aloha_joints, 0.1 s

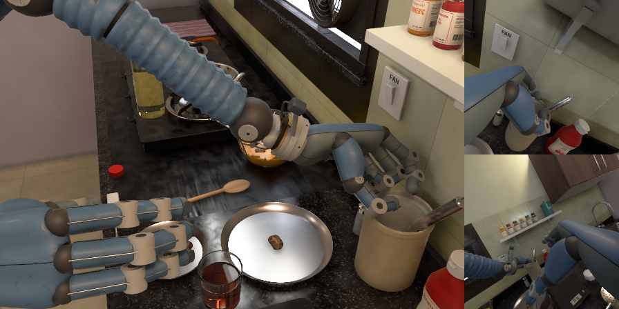R joints 132 17 31 143 -2 89 27, 625 -45 319, 62 70 -35, 78 -52 36, 154, tips 26 -17 196, 37 167 199, 7 168 200, -22 168 194. L joints 112 -8 -2 61 -2 17 73, 1071 120 192, 58 -61 -54, -74 -67 -4, 20, tips 29 -43 176, 31 -107 178, 11 -70 119, -19 -65 106. Torso joints 333. Camera 768 -472 702, -1 82 -57, 100 0 -1
[1.946, -0.138, -0.028, 1.067, -0.031, 0.289, 1.279, 0.13, 0.029, -0.043, 0.176, 0.031, -0.107, 0.178, 0.011, -0.070, 0.119, -0.019, -0.065, 0.106, 2.299, 0.293, 0.533, 2.494, -0.030, 1.549, 0.469, 1.00, 0.026, -0.017, 0.196, 0.037, 0.167, 0.199, 0.007, 0.168, 0.200, -0.022, 0.168, 0.194, 0.333]

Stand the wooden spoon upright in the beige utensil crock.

[2.048, -0.023, 0.044, 1.271, -0.212, 0.387, 1.262, 0.13, 0.029, -0.043, 0.175, 0.031, -0.107, 0.178, 0.011, -0.070, 0.119, -0.019, -0.065, 0.107, 2.298, 0.293, 0.533, 2.495, -0.027, 1.551, 0.469, 1.00, 0.026, -0.017, 0.196, 0.037, 0.167, 0.199, 0.007, 0.168, 0.200, -0.022, 0.168, 0.194, 0.334]
